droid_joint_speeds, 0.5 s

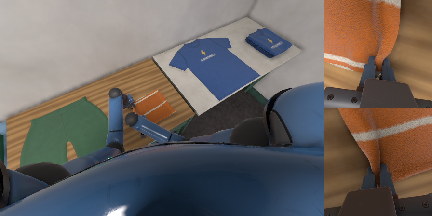R joints -52 7 96 -14 -106 29, 354 55 177, 15 -20 -97, 33 -91 24, 13. L joints -5 10 91 12 -95 -153, 515 128 176, 8 -22 -97, -33 91 -24, 15. Torso joints 695. Base. Camera 89 -12 959, 42 -9 -90, -20 -98 0

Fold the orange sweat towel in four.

[0.02, -0.01, 0.00, 0.01, 0.00, -0.02, 0.95, -0.01, 0.01, -0.01, 0.00, 0.01, 0.01, 0.92, 0.000, 0.000, 0.000, 0.000]
